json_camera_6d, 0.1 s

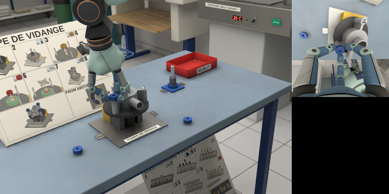R -85 -7 900, 15 79 59, 94 -31 17, 28, tips 0 -22 147, 19 11 147, -19 11 147. Base. Camera 514, -5 -90 -44
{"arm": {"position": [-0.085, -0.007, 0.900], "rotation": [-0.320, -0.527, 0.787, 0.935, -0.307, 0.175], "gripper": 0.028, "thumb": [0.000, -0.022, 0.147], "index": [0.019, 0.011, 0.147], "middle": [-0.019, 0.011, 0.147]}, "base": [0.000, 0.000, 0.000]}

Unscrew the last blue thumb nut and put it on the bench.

{"arm": {"position": [-0.085, -0.007, 0.900], "rotation": [-0.369, -0.510, 0.777, 0.918, -0.330, 0.219], "gripper": 0.009, "thumb": [0.000, -0.016, 0.147], "index": [0.014, 0.008, 0.147], "middle": [-0.013, 0.008, 0.147]}, "base": [0.000, 0.000, 0.000]}
